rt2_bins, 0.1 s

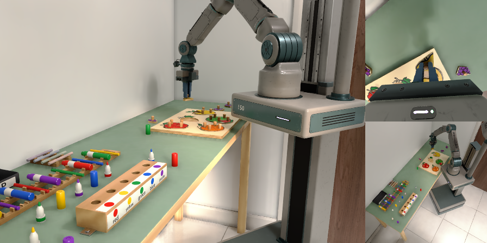R 95 -559 89, 0 -1 -100, -97 -23 0, 11. Base. Camera 982 878 369, -50 -83 -24, -86 51 1

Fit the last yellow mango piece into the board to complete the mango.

0 126 142 123 128 127 118 255 128 128 128
